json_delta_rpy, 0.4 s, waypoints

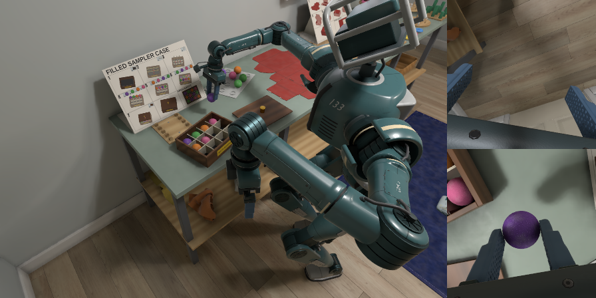R 473 -404 109, 16 10 -98, 55 -84 1, 42. L 409 274 268, 0 0 -100, 0 100 0, 110. Base. Camera 473 682 842, -2 -70 -71, -100 7 -4

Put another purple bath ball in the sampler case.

{"right": {"position": {"x": 5.5, "y": 150.2, "z": -3.2}, "rotation": {"roll": -4.2, "pitch": 7.2, "yaw": 10.4}, "grip": 0.34}, "left": {"position": {"x": -0.1, "y": 0.1, "z": 0.0}}, "base": {"forward": 0.2, "left": 0.2, "turn_left": 0.0}}
